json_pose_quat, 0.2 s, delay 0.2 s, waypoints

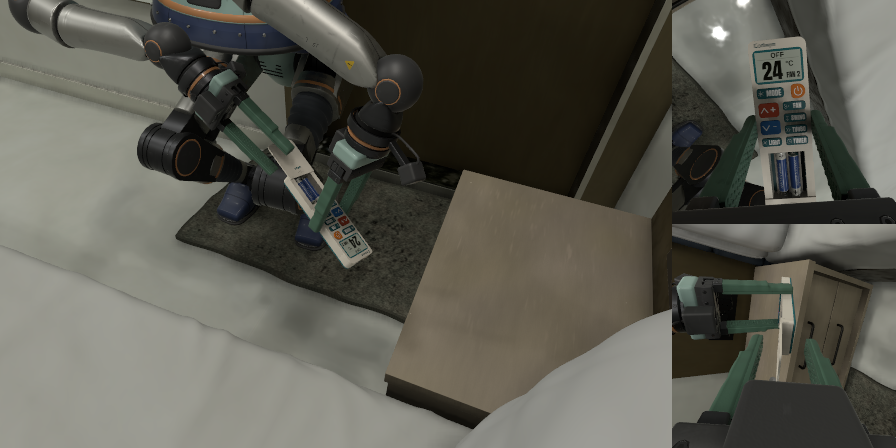R 379 260 208, 17 84 -51, 8 -53 -84, 42. L 412 362 152, 17 -29 -94, 91 -31 26, 51. Camera 919 573 691, -65 -26 -71, -39 92 2
{"right": {"position": [0.379, 0.260, 0.208], "rotation": [0.484, -0.870, 0.005, -0.092], "gripper": 0.042}, "left": {"position": [0.412, 0.362, 0.152], "rotation": [0.169, 0.811, 0.560, -0.012], "gripper": 0.051}}

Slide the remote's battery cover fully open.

{"right": {"position": [0.403, 0.197, 0.261], "rotation": [0.481, -0.872, 0.011, -0.088]}, "left": {"position": [0.411, 0.431, 0.130], "rotation": [0.097, 0.787, 0.610, 0.013], "gripper": 0.042}}
